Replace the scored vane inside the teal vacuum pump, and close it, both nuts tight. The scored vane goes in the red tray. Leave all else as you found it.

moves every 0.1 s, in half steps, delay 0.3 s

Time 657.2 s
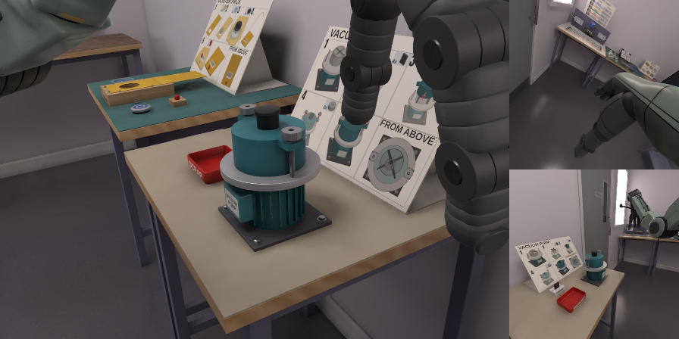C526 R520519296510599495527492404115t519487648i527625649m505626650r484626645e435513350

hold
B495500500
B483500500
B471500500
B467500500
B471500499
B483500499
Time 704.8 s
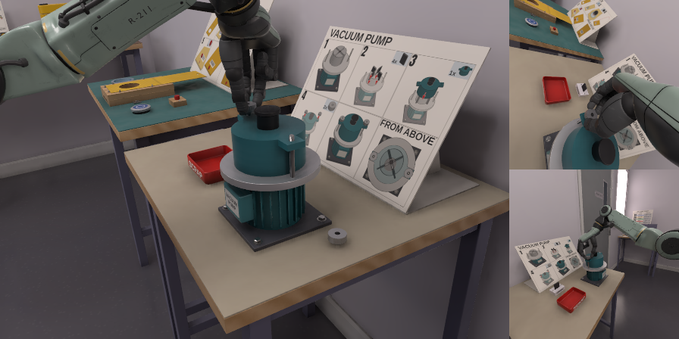C526 R494553424500600500515500599020t521535648i531574649m508574650r487552568e414522378

R501492502501470502500t498524492
R501490502
R501490502498500501500
hold
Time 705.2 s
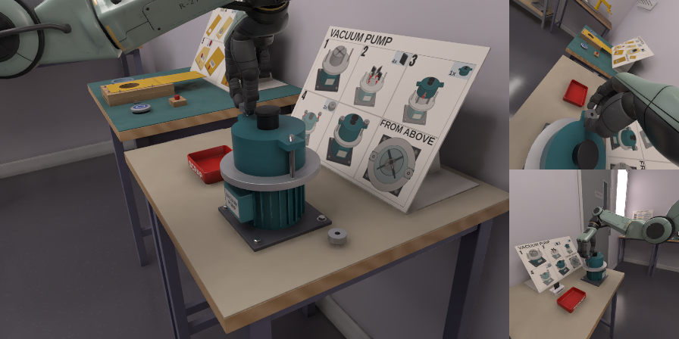C526 R494552424500600500470500595020t521535648i531575650m508574650r487552568e426513380

R501492502
hold
Rt499512497i499495499m500494498
R501492502500504500500t501500500i500499500m500499500
R501494502500510500500t500499500i500501500m500501500
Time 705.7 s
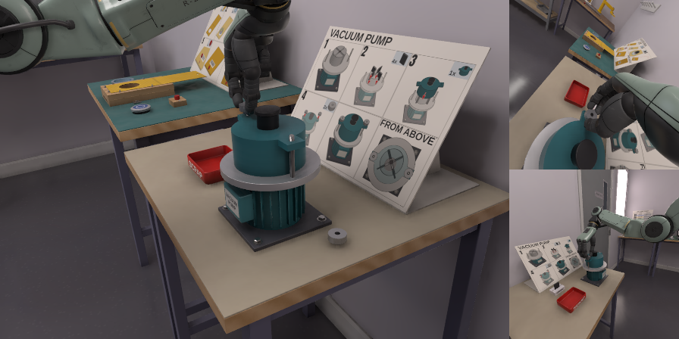C526 R494552424500600500469500595020t520535648i531575650m508575650r487552568e426512380

R501496502500516500500
R500498500500536500500t500500499i500501499m500501499
R498502499498562501500i500501500m500502500
R498502499498580501500t500497500i500504500m500504500
R498502501500584500500i500504500
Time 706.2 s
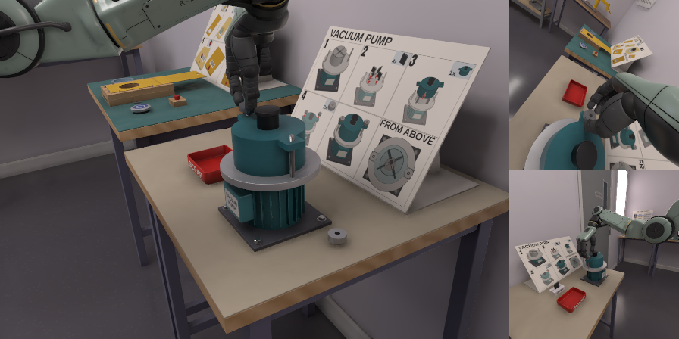C526 R494551424500600500479500598024t521533649i531576650m508575650r487552568e423516379

R498502501500582500500t500498500m500504500r500499502
R498504501499580498500r500497507
R499506502499578498500t499501500r500497508
R500508500499576498500r500498508
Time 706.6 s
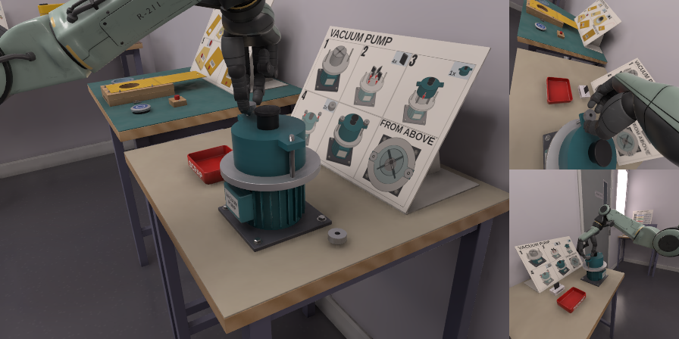C526 R494551424499600500538501593030t520531649i531580650m508579650r487552568e408526378

R500506500498574499500r500499505
R498504501498574499500r500500503
R498502501498574499500r500500502
R501500502498574501500
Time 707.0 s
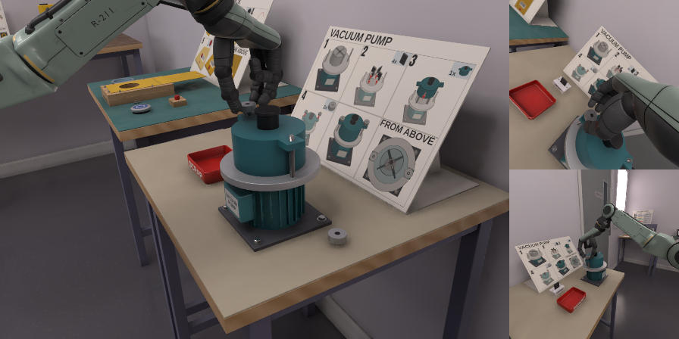C526 R494553424499600500583501555031t519531648i531581649m508581650r487549577e397532380

R501502502498574501500
R501502502498572499500
R500500500498576499500
R498500501498580501500
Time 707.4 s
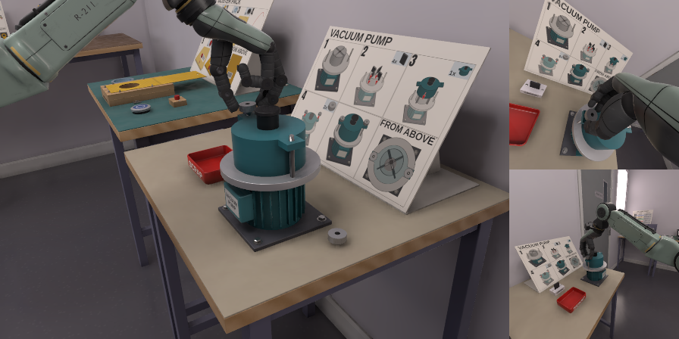C526 R494553424499600501600501502031t519531649i531581649m508581650r487549579e394532386

R499500502498582501500
R501500502496584501500
R500500500497584503500
R499500498497560503500
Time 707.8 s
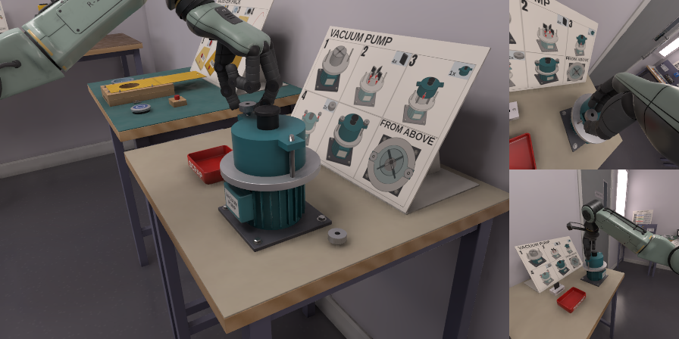C526 R494553424500600501584501446031t519531649i531581649m508581650r487549579e400527395

R499498498498524501500
hold
hold
Ri500501500m500499500
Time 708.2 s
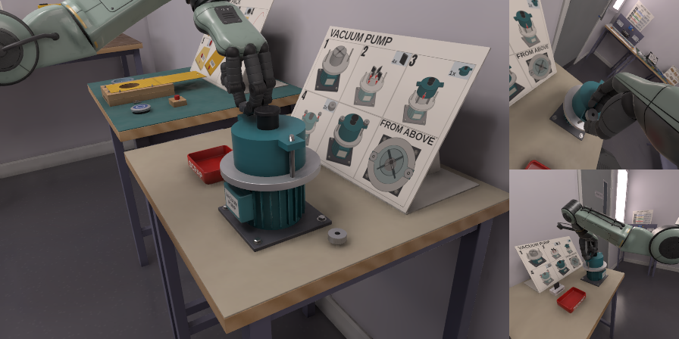C526 R494553424500600500547500412031t519531649i531581649m508581650r487549579e408519402

Rt500504500i500497500m500496500
Rm500495500
Rt500504500m500495500
R500500500t500499500i500496500m500495500
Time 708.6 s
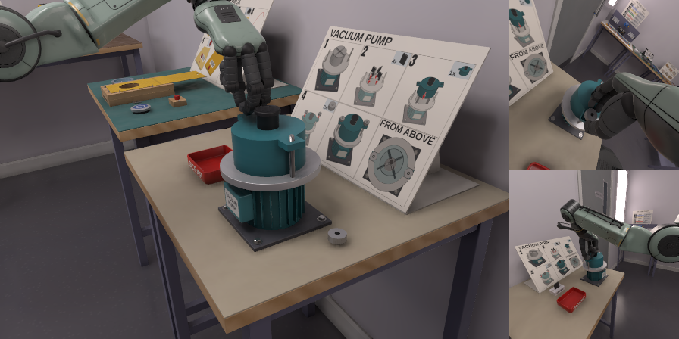C526 R494553424500600500547500412031t519531649i531581649m508581650r487549579e408520402

Rm501500500
Ri500496501
Rt500503499i499501500m500498499
Rt501513497i499496498m499493497r500500498
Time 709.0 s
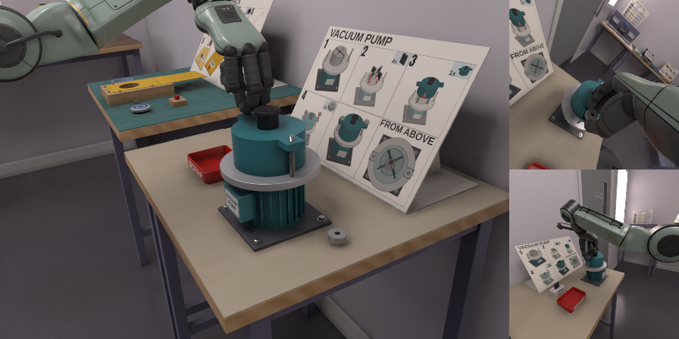C526 R494553424500600500547500412024t519533649i531577650m508576650r487549579e408519402

Rt502519495i498493497m499489496r500500496
hold
R500498500500476500500t501516496r500500497
R500498500500440500500i499493498r500500497
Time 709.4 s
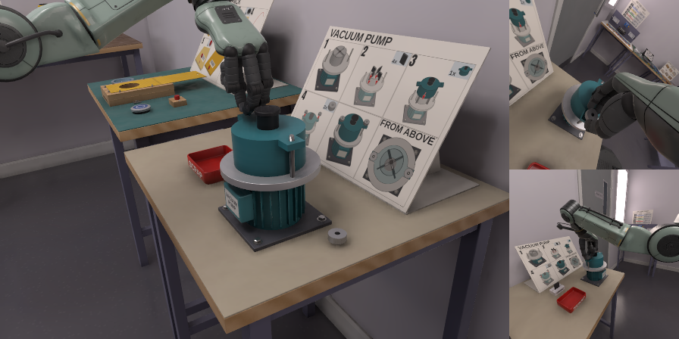C526 R494553424500600500547500412021t520535648i531575649m508576650r487549577e408519402

R500498500500422500500t501517495i499492498r500500497
R500498500502418499500t501520494i499491497m500489496r500500497
R500498500502418499500t502522493i499490497m500488495r500501497
R500498500502420499500t502523493i499489497m499487495r500501497
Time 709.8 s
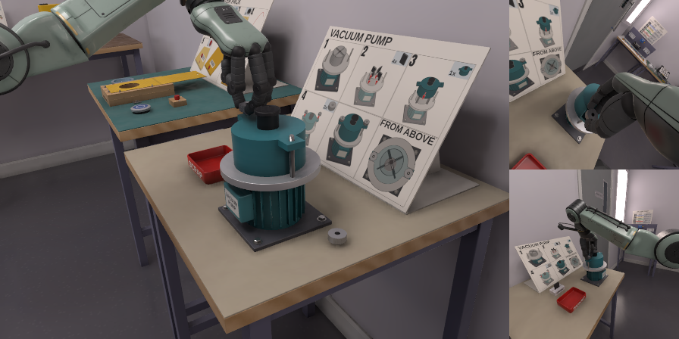C526 R494553424499600499576500435021t520535648i530575649m508575650r487549573e401526397

R500498500502422499500i499490497r500501497
R500498500502424499500r500501497
R500498500502426499500
R500498500502428499500
